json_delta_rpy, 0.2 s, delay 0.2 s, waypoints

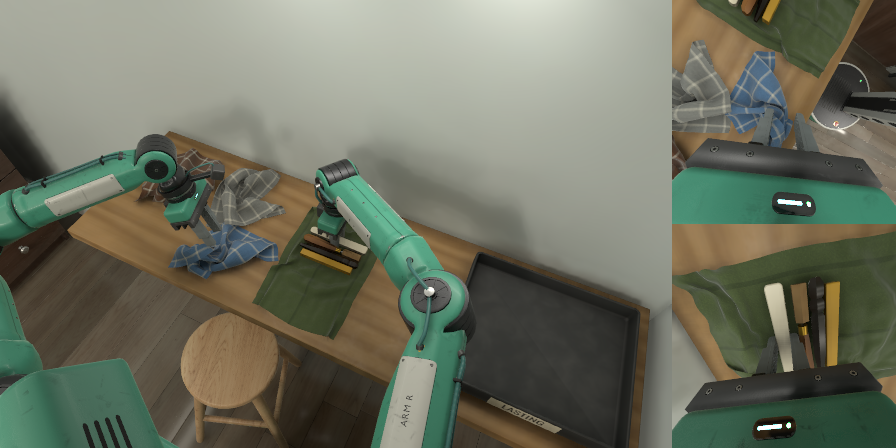R 703 85 18, 0 0 -100, -100 -1 0, 19. L 528 299 122, 1 -35 -94, -94 -33 11, 31. Base. Camera 133 -191 927, 53 26 -80, 44 -90 0

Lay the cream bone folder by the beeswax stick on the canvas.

{"right": {"position": {"x": 0.3, "y": 1.1, "z": 10.9}, "rotation": {"roll": 0.1, "pitch": -0.3, "yaw": 0.7}, "grip": 0.13}, "left": {"position": {"x": -0.1, "y": -0.2, "z": -0.2}, "rotation": {"roll": 0.1, "pitch": 0.0, "yaw": 0.8}}, "base": {"forward": 0.3, "left": -1.0, "turn_left": 0.0}}
